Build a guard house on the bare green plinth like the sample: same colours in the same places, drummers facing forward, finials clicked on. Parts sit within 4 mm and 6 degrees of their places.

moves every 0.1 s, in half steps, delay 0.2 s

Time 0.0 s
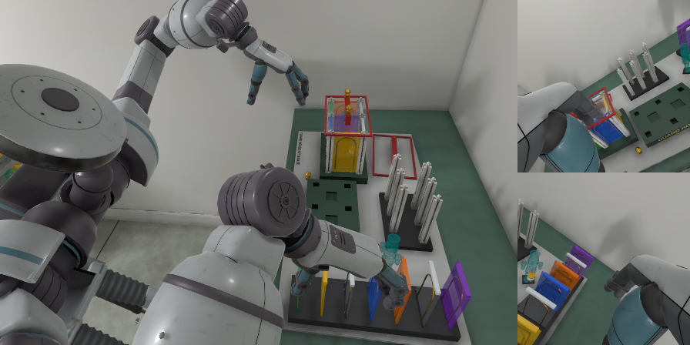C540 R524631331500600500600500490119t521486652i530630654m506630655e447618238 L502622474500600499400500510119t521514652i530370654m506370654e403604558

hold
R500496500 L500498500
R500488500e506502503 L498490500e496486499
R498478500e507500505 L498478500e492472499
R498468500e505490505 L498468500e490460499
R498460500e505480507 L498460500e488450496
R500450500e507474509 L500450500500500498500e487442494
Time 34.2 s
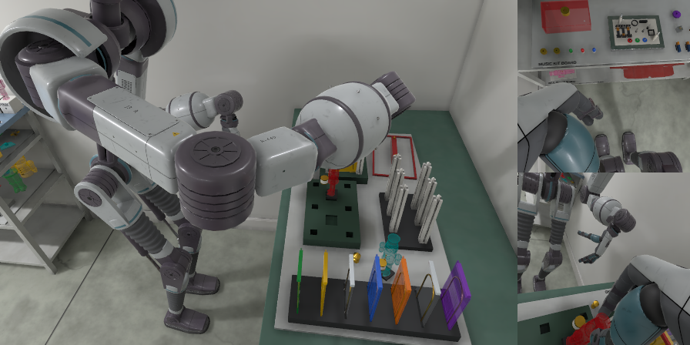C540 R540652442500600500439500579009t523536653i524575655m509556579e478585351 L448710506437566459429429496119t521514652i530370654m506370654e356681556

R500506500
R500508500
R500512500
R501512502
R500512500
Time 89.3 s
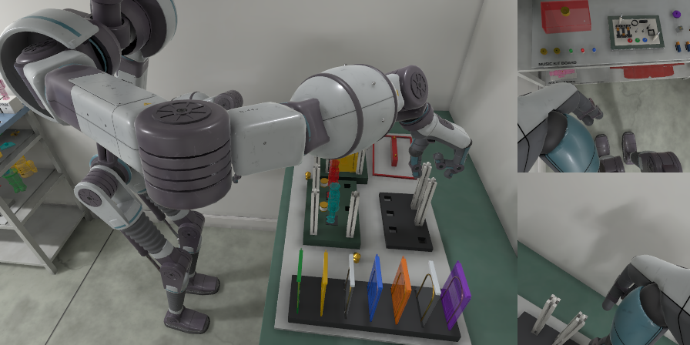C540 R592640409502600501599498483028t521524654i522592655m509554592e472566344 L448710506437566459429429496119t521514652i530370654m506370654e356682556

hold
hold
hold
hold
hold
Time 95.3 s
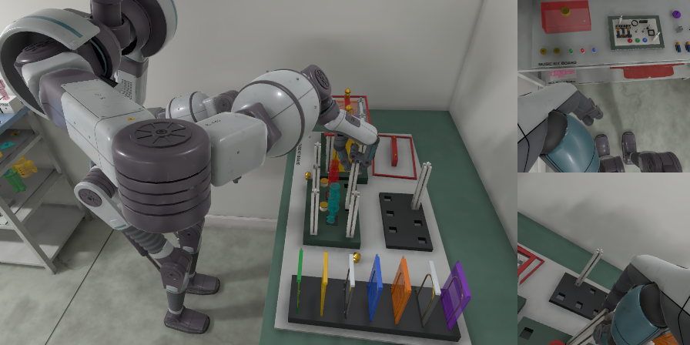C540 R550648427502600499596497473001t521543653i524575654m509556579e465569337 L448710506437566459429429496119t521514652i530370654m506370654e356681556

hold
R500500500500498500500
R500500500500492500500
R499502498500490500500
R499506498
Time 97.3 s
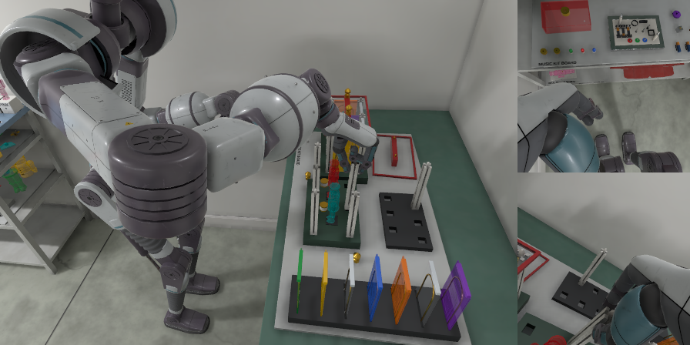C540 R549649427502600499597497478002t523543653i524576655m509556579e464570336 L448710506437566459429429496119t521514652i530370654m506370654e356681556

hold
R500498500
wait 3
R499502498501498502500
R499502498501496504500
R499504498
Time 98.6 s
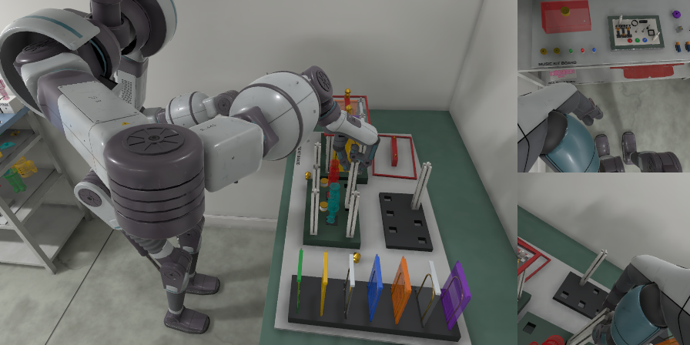C540 R549648427501600500598499479002t522542653i524575654m509556579e463570335 L448710506437566459429429496119t521514652i530370654m506370654e356681556

R500512500
R500512500
R498516501
R497520499
R500500500
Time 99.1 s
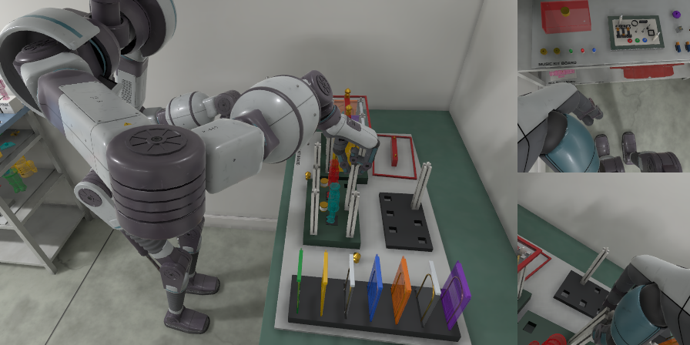C540 R550650427501600500598499479002t522543652i524575654m509556579e463571336 L448710506437566459429429496119t521514652i530370654m506370654e356681556

hold
R502494499
hold
hold
hold
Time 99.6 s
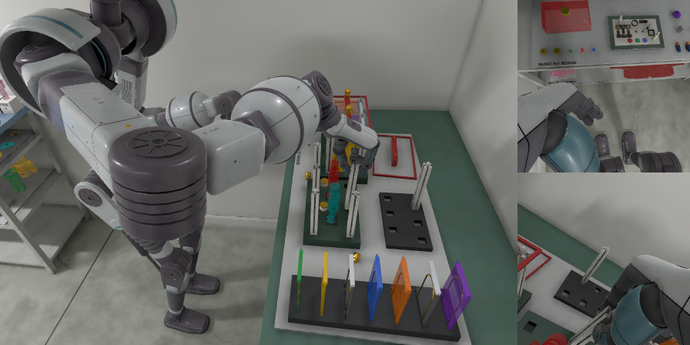C540 R550651427501600500598499479001t522543652i524574654m509556579e463571336 L448710505437566459429429496119t521514652i530370654m506370654e356681556

R500486500
R500476500
R500480500
R498494501
hold
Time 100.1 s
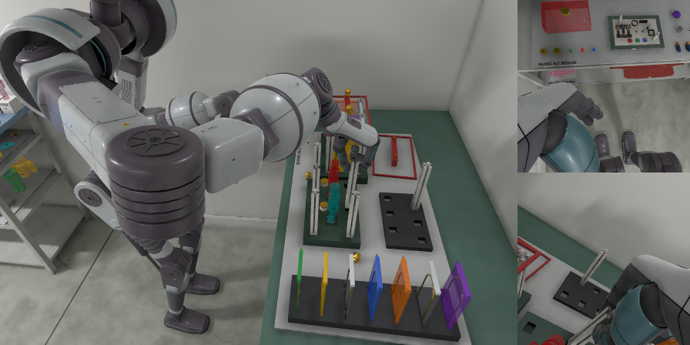C540 R550648427501600500598499479002t522542652i524575654m509556579e463570335 L448710506437566459429429496119t521514652i530370654m506370654e356681556

hold
hold
R500502500
R501506502
R503510501503502501500
R503512501
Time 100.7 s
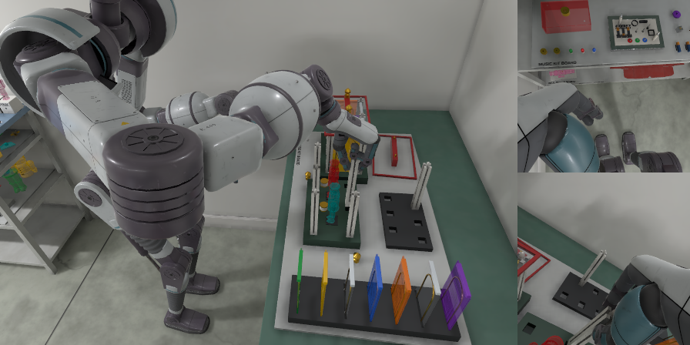C540 R549647427501600500598499479002t522542652i524575654m509556579e463570335 L448710506437566459429429496119t521514652i530370654m506370654e356681556

R500512500
R500512500
R500512500e501498502
R500512500
R500510500
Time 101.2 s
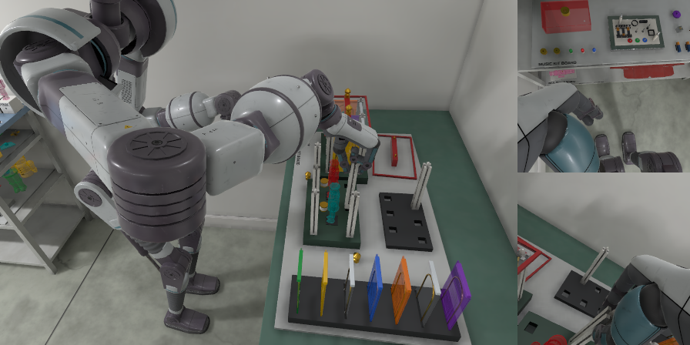C540 R550650427500600501598500478002t522542652i524575654m509556579e463572336 L448710506437566459429429496119t521514652i530370654m506370654e356681556

R498514501
R500516500
R499522498
R500500500
R502496499
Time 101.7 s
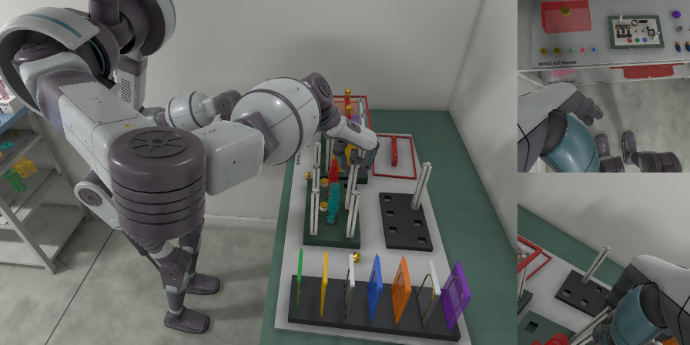C540 R550652427501600501598499478002t522542652i524574654m509556579e463572336 L448710506437566459429429496119t521514652i530370654m506370654e356681556

hold
hold
R498498501
hold
R500494500
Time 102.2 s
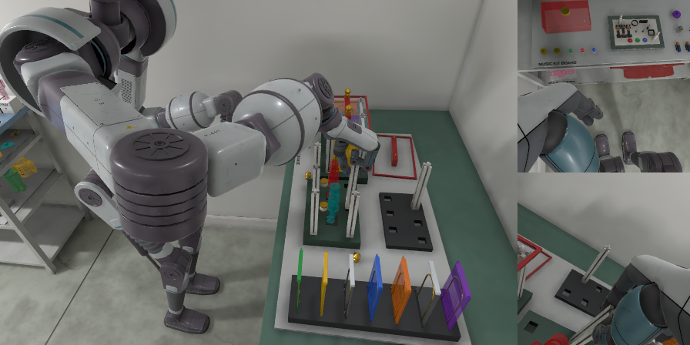C540 R550652427500600501598500478002t521542652i524574654m509556579e463572336 L448710506437566459429429496119t521514652i530370654m506370654e356681556

R500482500
R500478500
R500486500
hold
hold
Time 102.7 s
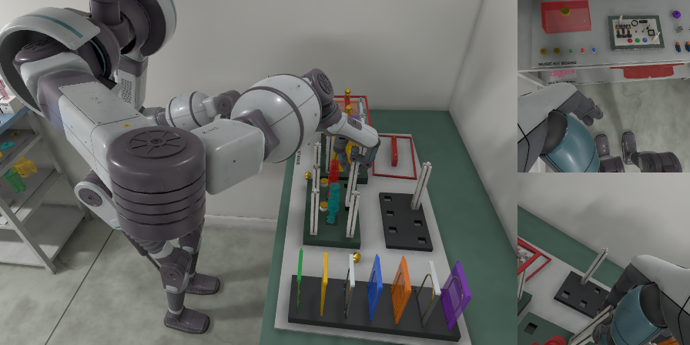C540 R550649427500600501598500478002t521542652i524574654m509556579e463571336 L448710506437566459429429496119t521514652i530370654m506370654e356681556

R500500500
R499502498501500502500
R500504496501502504500
R501508497
R500510500
R500512500
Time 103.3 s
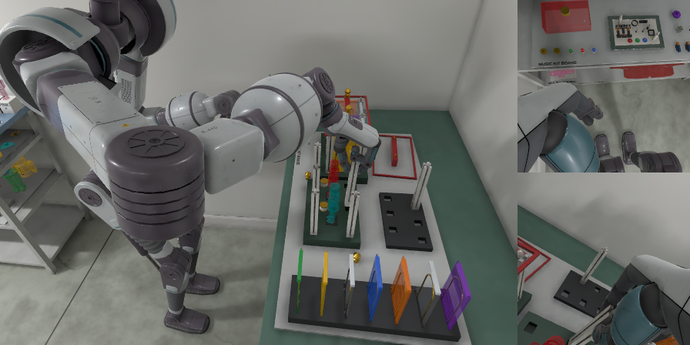C540 R550649427499600502597502478002t521542652i524574654m509556579e463571336 L448710506437566459429429496119t521514652i530370654m506370654e356681556

R500512500
R500512500e500500500
R500512500
R500510500
R500514500
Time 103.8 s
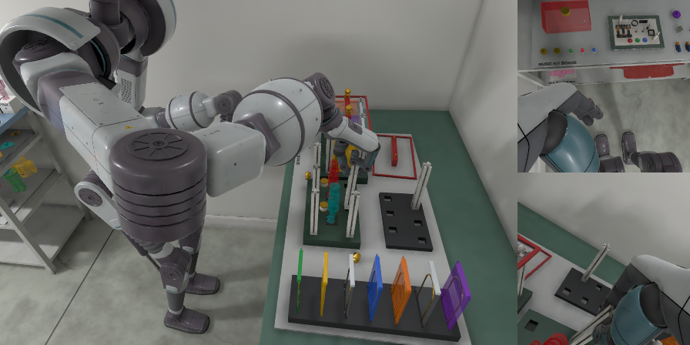C540 R550652427499600502597502478002t521542652i524574654m509556579e463572336 L448710506437566459429429496119t521514652i530370654m506370654e356681556

R500512500
R499518498
R502500499
R499500498
hold
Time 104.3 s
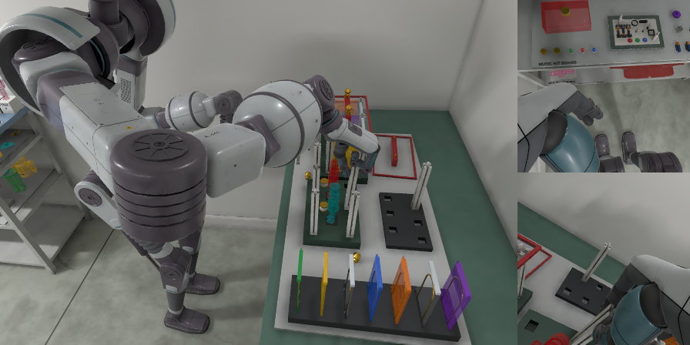C540 R550654427499600502597501477002t522542652i524574654m509556579e463573336 L448710506437566458429429496119t521514652i530370654m506370654e356681556

hold
hold
hold
R500496500
R500482500
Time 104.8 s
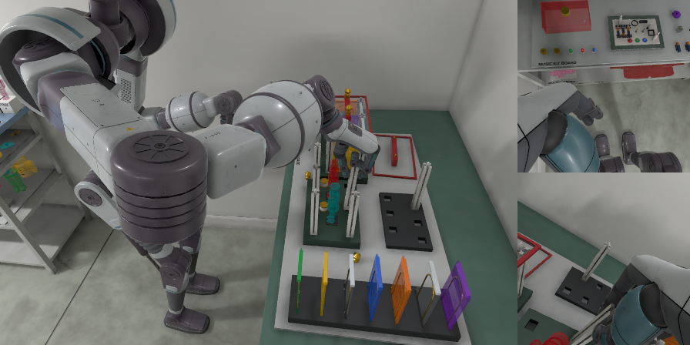C540 R550653427499600502597502478002t522542652i524574654m509556579e463573336 L448710506437566459429429496119t521514652i530370654m506370654e356681556

R500468500
R500474500
hold
hold
hold
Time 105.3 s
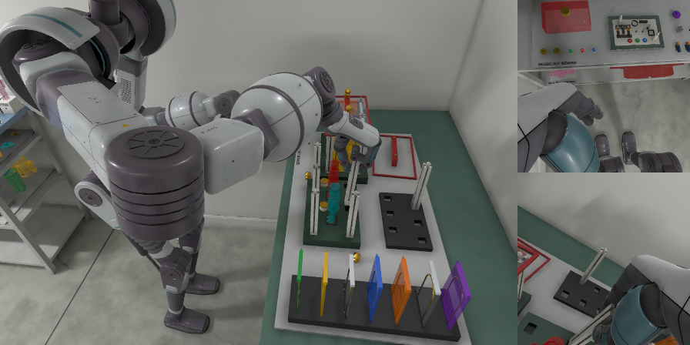C540 R550648427499600502597501477002t522542652i524574654m509556579e463571336 L448710506437566458429429496119t521514652i530370654m506370654e356681556

hold
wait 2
R500502500502500499500
R501506502
R500508500
R502510499
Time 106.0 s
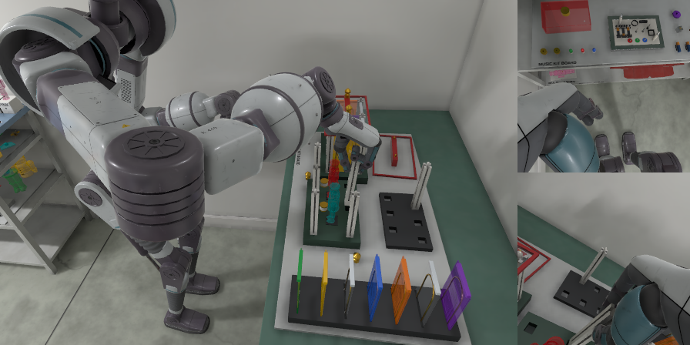C540 R550649427499600502597501478002t522542652i524574654m509556579e463571336 L448710506437566459429429496119t521514652i530370654m506370654e356681556

R500512500
R500512500
R500512500e501498502
R500512500
R500510500
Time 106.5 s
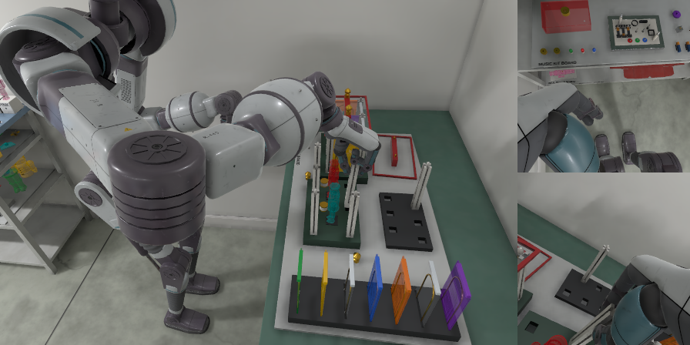C540 R550651427499600502597502478002t522542652i524574654m509556579e463573336 L448710506437566459429429496119t521514652i530370654m506370654e356681556

R500512500
R500510500
R500514500
R500518500
R500500500
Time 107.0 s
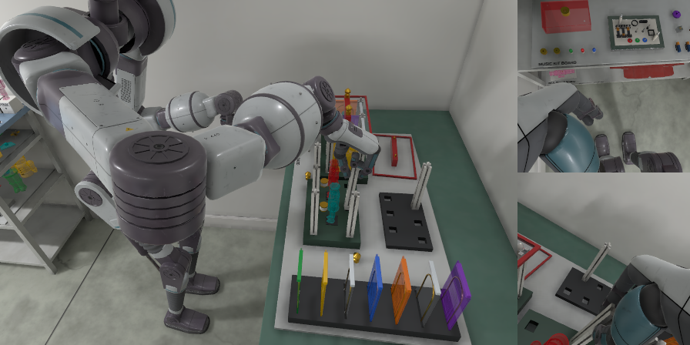C540 R550654427499600502597501477002t521542652i524574654m509556579e463573336 L448710506437566459429429496119t521514652i530370654m506370654e356680556

R500500500
Rt502514496i502488497
hold
hold
hold
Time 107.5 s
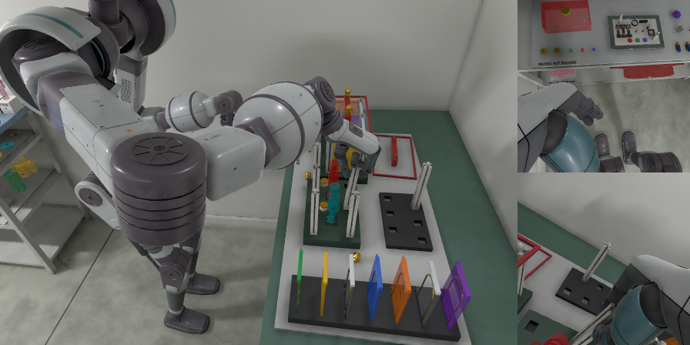C540 R550654427499600503597501477002t521542652i524575654m509556579e463574336 L448710506437566459429429496119t521514652i530370654m506370654e356680556

R498486501
R498472501
R500474500
hold
R500500500501500502500
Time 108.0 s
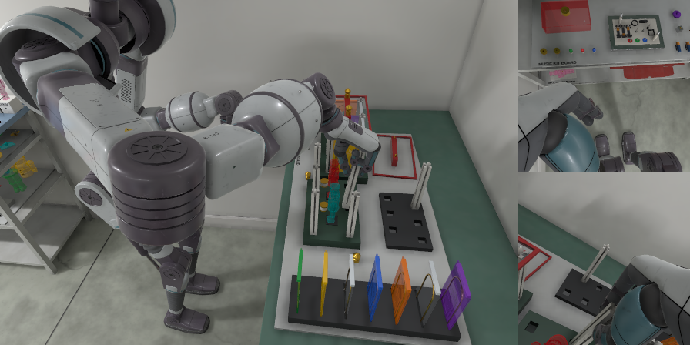C540 R550651427499600503597501478002t522543652i524575655m509556579e462573336 L448710506437566459429429496119t521514652i530370654m506370654e356680556

hold
hold
hold
R498504501498500494500
R496508501496500489500
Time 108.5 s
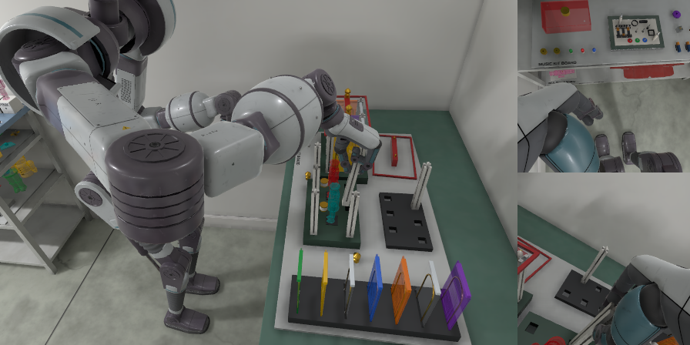C540 R550650427498600503597502478002t522543652i524575655m509556579e462572336 L448710506437566459429429496119t521514652i530370654m506370654e356680556

R494510502495502487500
R494508502496502489500e500504500
R496506501497500493500
R498502501
hold
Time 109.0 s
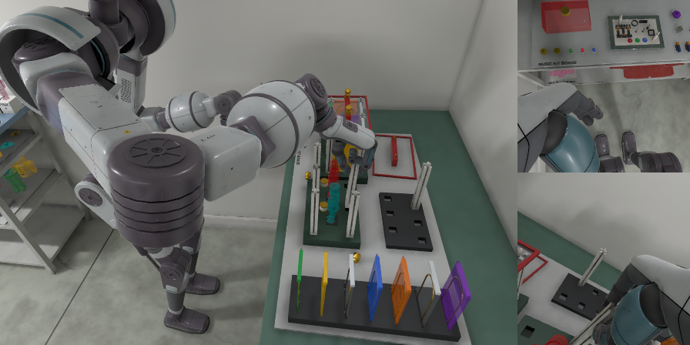C540 R549651427507600500597494477002t522543652i524575655m509556579e462574335 L448710506437566459429429496119t521514652i530370654m506370654e356680556

hold
hold
R500502500
R499504503
R499506503
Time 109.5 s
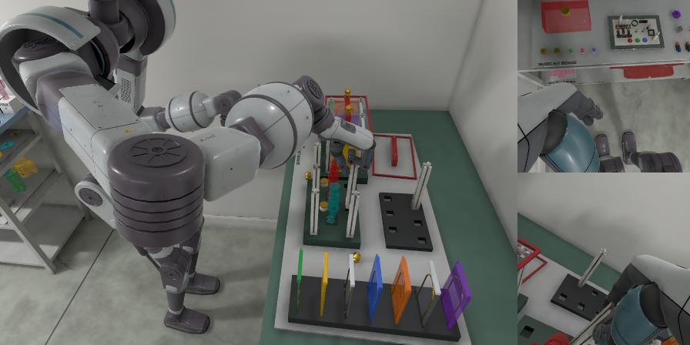C540 R549652427508600499597492477002t522543652i524575655m509556579e462574335 L448710506437566459429429496119t521514652i530370654m506370654e356680556

R500508500
R500512500
R500512500
R500512500
R500510500
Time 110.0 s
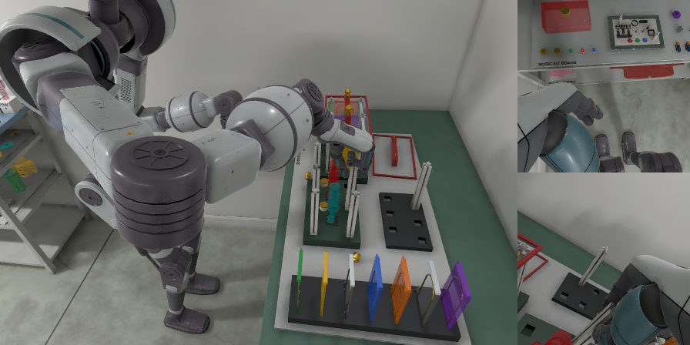C540 R549654427508600499597492477002t522543652i524575655m509556579e462575336 L448710506437566459429429496119t521514652i530370654m506370654e356680556

R500512500
R500512500
R500512500
R500512500
R500512500e503500503
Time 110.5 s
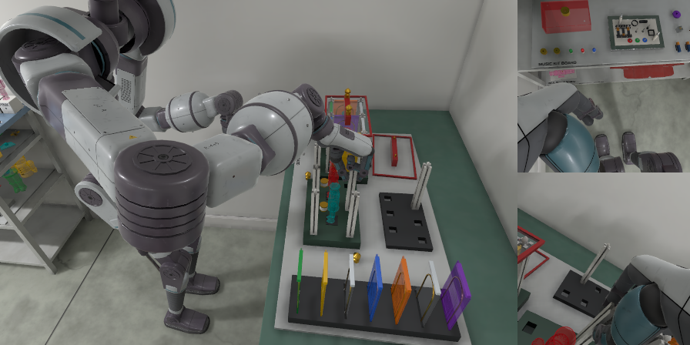C540 R549657427508600499597492477002t522543652i524575655m509556579e463577336 L448710506437566459429429496119t521514652i530370654m506370654e356680556

R500508500
R500502500
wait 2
Rt501508498i501491497
R500500500t500502500i500498500
Rt500499500i500501500
hold
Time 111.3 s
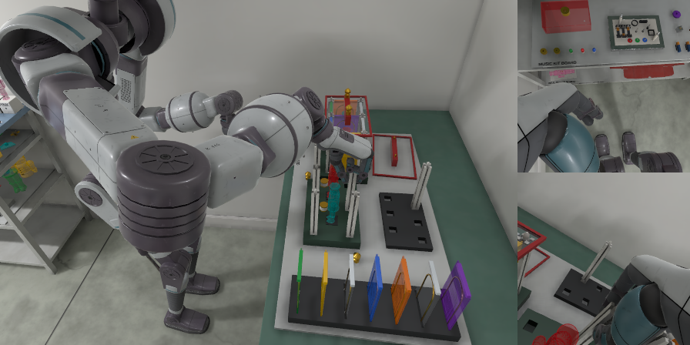C540 R549659427508600499597492477003t521542653i524575654m509556579e463577336 L448710506437566459429429496119t521514652i530370654m506370654e356680556

R500500500t500499500i500501500
R500494500i500501500
R500476500t501496500i500504500
R500458500t501491500i499508500m500499505
R500448500t500488500i498510500m500500507
R500446500t499488500i498511500m500500507e497468497
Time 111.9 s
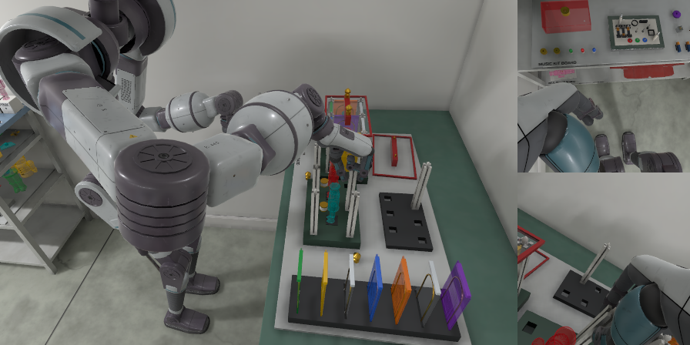C540 R549655427508600499597492477008t522539653i524580655m509556579e463577336 L448710506437566459429429496119t521514652i530370654m506370654e356680556

R500444500t500491500m500500507e497466499
R504446499m500499506e497468497
R525454497m499499505e504476505
R552466495501502502500e517482515
R581484494501502504500m500500502e532490528
